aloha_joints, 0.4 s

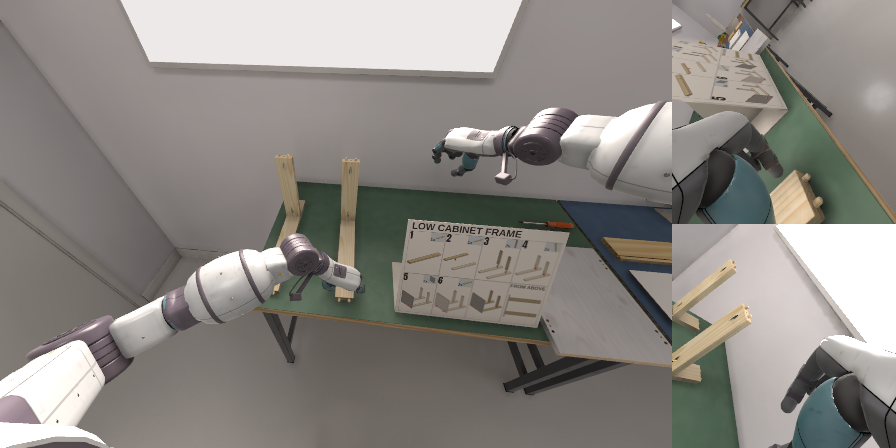R joints 115 66 -116 107 66 -20 4, 755 -302 1150, 49 -4 -87, 61 74 30, 24, tips 22 27 154, 22 88 155, 9 54 93. L joints 42 37 -60 111 -122 56 138, 517 -10 832, 26 -2 -96, 6 100 -1, 50, tips 21 -10 153, 22 -106 155, 8 -54 93. Torso joints 557. Base. Head 2 46. Camera 124 3 1538, 70 3 -72, 4 -100 0
[0.727, 0.653, -1.044, 1.944, -2.138, 0.979, 2.405, 0.42, 0.021, -0.010, 0.153, 0.022, -0.106, 0.155, 0.008, -0.054, 0.093, 2.014, 1.153, -2.028, 1.866, 1.156, -0.356, 0.070, 0.20, 0.022, 0.027, 0.154, 0.022, 0.088, 0.155, 0.009, 0.054, 0.093, 0.557, 0.000, 0.000, 0.000, 0.036, 0.802]

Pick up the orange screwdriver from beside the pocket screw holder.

[0.809, 0.683, -1.004, 2.065, -2.094, 1.087, 2.500, 0.41, 0.021, -0.010, 0.153, 0.022, -0.105, 0.155, 0.008, -0.054, 0.093, 2.014, 1.153, -2.028, 1.866, 1.156, -0.357, 0.070, 0.20, 0.022, 0.027, 0.154, 0.022, 0.089, 0.155, 0.008, 0.054, 0.094, 0.557, 0.000, 0.000, 0.000, 0.037, 0.802]
